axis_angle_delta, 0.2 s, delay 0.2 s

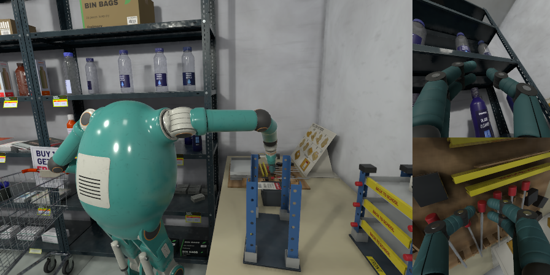R 611 -456 46, 44 3 -90, 87 23 43, 18, tips 0 -18 146, 12 17 147, -12 17 147. L 287 250 321, 50 -26 83, -5 -96 -27, 15, tips 0 17 145, 12 -15 146, -12 -15 146. Base. Camera -691 -736 539, 86 47 -21, 47 -88 -3

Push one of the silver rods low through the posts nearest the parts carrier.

right position: 0.5 0.0 -1.0; rotation: -0.26 -0.84 -0.47 0.1; gripper: 1.8; thumb: 0.0 0.0 0.0; index: 0.0 0.0 0.0; middle: 0.0 0.0 0.0
left position: 0.0 0.0 0.0; gripper: 1.5; thumb: 0.0 0.0 0.0; index: 0.0 0.0 0.0; middle: 0.0 0.0 0.0
base: 0.0 0.0 0.0
